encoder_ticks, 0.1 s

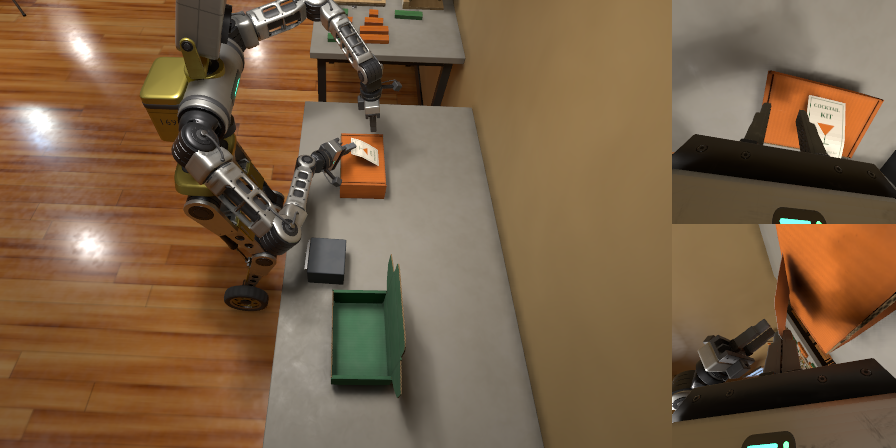R joints 54 34 -96 114 153 40 11, 440 49 140, 69 68 -25, -34 -1 -94, 0. L joints 101 30 -114 90 93 -68 60, 512 139 162, 14 0 -99, 2 -100 0, 36. Torso joints 435. Base. Camera 402 -887 1117, -1 54 -84, 100 3 1
2661,2435,961,3348,3788,2499,2175,0,3201,2393,754,3072,3108,1272,2727,36,435,0,0,2048

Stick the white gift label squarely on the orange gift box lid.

2619,2428,964,3321,3732,2487,2195,0,3176,2302,756,3007,3119,1280,2754,36,436,0,0,2048
